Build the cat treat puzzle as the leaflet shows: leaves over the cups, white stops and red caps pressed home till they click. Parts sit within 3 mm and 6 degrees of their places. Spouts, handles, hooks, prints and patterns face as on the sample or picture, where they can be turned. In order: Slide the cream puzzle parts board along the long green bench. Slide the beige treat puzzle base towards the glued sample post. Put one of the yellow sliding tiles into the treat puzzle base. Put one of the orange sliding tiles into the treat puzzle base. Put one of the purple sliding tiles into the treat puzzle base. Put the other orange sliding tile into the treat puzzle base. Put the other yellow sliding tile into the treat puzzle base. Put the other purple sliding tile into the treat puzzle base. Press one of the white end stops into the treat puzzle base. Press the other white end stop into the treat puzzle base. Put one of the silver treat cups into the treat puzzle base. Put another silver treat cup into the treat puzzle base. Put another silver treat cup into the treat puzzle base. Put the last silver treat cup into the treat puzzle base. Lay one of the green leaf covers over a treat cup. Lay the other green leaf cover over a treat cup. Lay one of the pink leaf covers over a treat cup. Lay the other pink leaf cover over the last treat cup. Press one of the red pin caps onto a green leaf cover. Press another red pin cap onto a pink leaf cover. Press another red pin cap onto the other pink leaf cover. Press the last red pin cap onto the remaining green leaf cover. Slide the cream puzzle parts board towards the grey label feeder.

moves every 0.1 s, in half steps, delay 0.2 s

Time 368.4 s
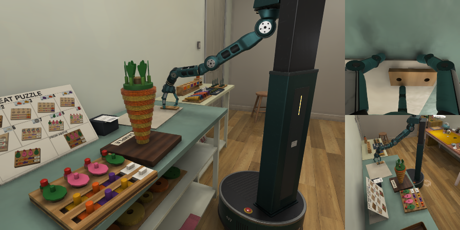C518 R489602631494599488562494421108t500437654i543525654m436537653e562527599

R508486503t500493499i524514493
R506452506i508505497
R512428499t500499500i497498501
R529418484502502500500t500502500i493496503
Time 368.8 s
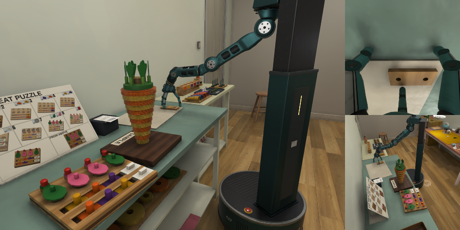C518 R490600632495599487561493421148t500418653i577544650m430540652e564531599

R546422465504502498500i494497502
R560436446506502496500
R568448435506502496500
R571456429506502496500
